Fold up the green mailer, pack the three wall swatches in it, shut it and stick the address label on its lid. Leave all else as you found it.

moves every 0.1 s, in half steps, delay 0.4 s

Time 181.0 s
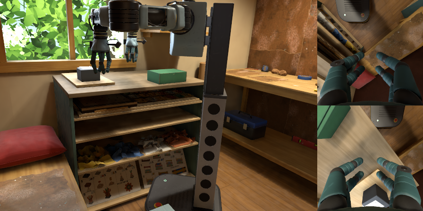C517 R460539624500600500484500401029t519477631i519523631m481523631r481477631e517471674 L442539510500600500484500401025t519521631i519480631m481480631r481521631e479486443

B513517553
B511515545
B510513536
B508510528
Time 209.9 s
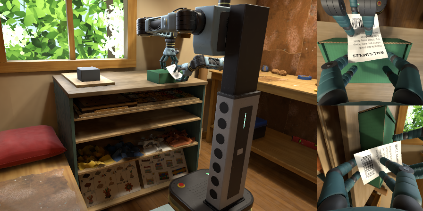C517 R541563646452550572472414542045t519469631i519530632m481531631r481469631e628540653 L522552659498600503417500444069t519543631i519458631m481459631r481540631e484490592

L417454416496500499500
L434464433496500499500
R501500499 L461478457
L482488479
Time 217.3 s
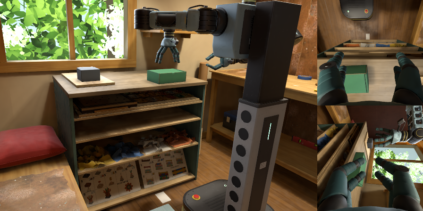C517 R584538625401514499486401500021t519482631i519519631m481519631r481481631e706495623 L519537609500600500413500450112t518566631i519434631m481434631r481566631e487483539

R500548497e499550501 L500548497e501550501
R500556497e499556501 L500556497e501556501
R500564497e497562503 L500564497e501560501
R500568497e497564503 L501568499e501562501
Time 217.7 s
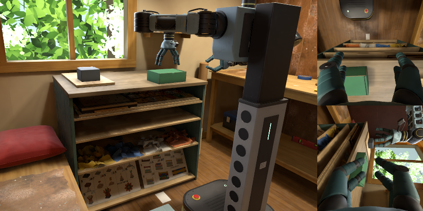C517 R584542626401514499486401500021t519482631i519519631m481519631r481481631e706498624 L519541609500600500413500450112t518566631i519434631m481434631r481566631e487487539

R501566499e497564503 L501566499e501562501
R501562499e499562501 L501564499e501562501
R501558499e500562500 L500560497e500562500
R500560497e499562501 L500560497e500562500
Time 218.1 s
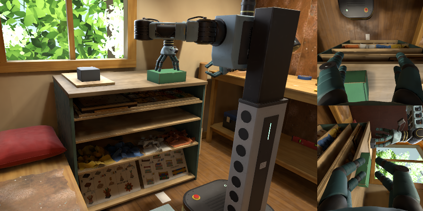C517 R584552625401514499486401500021t519482631i519519631m481519631r481481631e706506624 L519550609500600500413500450112t518566631i519434631m481434631r481566631e487495539

R500560497e499562501 L499558499e500560500
R500560497e499562501 L499558499e501560501
R500558497e500562500 L501560499e501562501
R500560497e500562500 L501560499e501562501
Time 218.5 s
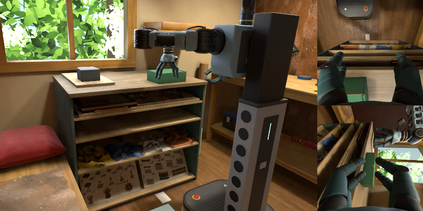C517 R584562626401514499486401500021t519482631i519519631m481519631r481481631e706516624 L519561609500600500413500450112t518566631i519434631m481434631r481566631e487505539

R501558499e499560501 L501558499e501560501
R501558499e499560501 L500558497e500560500
R500560500e499562501 L500560497e500562500
R500558497e500562500 L500558497e500562500
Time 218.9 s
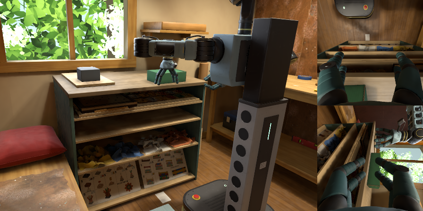C517 R584572625401514499486401500021t519482631i519519631m481519631r481481631e706526624 L519570609500600500413500450112t518566631i519434631m481434631r481566631e487514539

R500560497e499562501 L500560497e501562501
R500560497e499562501 L501560499e501562501
R501562499e499564501 L501564499e501562501
R500560500e500564500 L501560499e501562501
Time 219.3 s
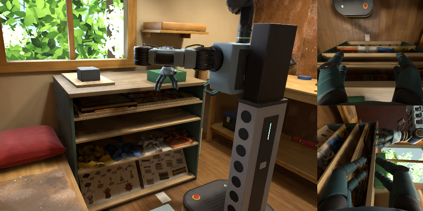C517 R584581626401514499486401500021t519482631i519519631m481519631r481481631e706535624 L519580609500600500413500450112t518566631i519434631m481434631r481566631e487524539

R501560499e500564500 L499560499e501562501
R500560497e499564501 L499560499e500562500
R500562497e499564501 L499562499e500562500
R500562497e499564501 L501562499e501562501
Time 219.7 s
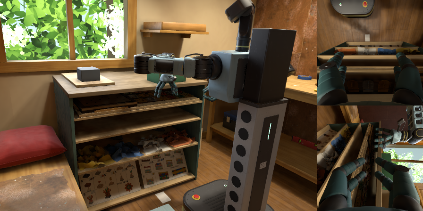C517 R584591625401514499486401500021t519482631i519519631m481519631r481481631e706545624 L519590609500600500413500450112t518566631i519434631m481434631r481566631e487534539

R500560500e499564501 L501560499e501562501
R501562499e499564501 L501562499e501564501
R501560499e499564501 L500560497e500564500
R500562497e499564501 L500562497e500564500
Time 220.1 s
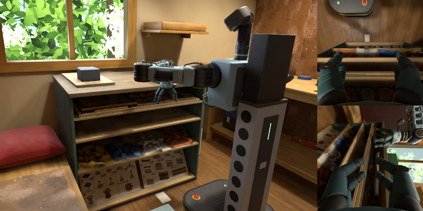C517 R584601625401514499486401500021t519482631i519519631m481519631r481481631e706555624 L519600609500600500413500450112t518566631i519434631m481434631r481566631e487544539

R499562499e499564501 L500562497e500564500
R499560499e499562501 L501560499e501562501
R500558500e500560500 L500558500e501558501
R501558499e500558500 L500558500e501558501
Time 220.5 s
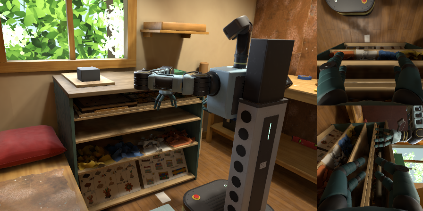C517 R584611625401514499486401500021t519482631i519519631m481519631r481481631e706565624 L519609609500600500413500450112t518566631i519434631m481434631r481566631e487554539

R501556499e500558500 L500556497e501556501
R500558497e499560501 L500558497e500560500
R500558497e499560501 L500558497e500560500
R500556497e500560500 L501556499e501560501
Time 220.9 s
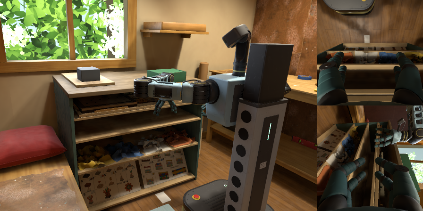C517 R584621625401514499486401500021t519482631i519519631m481519631r481481631e706575624 L519619609500600500413500450112t518566631i519434631m481434631r481566631e487564539

R501550499e501556499 L500550500e501558501
R500542500e503550497 L500542500e501552501
R500534500e501540499 L500534500e501540501
R501524499e501528499 L501524499e499528501
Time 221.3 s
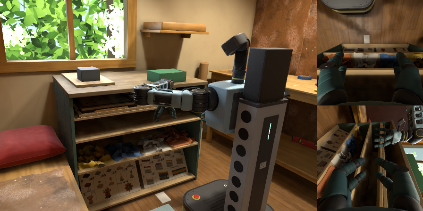C517 R584630625401514499486401500021t519482631i519519631m481519631r481481631e706584624 L519629609500600500413500450112t518566631i519434631m481434631r481566631e487573539

R501516499 L501516499
hold
hold
hold
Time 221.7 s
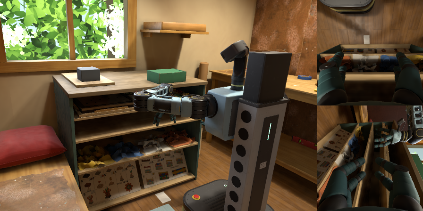C517 R584637625401514499486401500021t519482631i519519631m481519631r481481631e706592624 L519635609500600500413500450112t518566631i519434631m481434631r481566631e487581539

hold
R499502499 L500502497
R499506499e499510501 L500506497e500508500
R499516499e499518501 L500516497e500518500
R501526499e500528500 L500526500e501528501
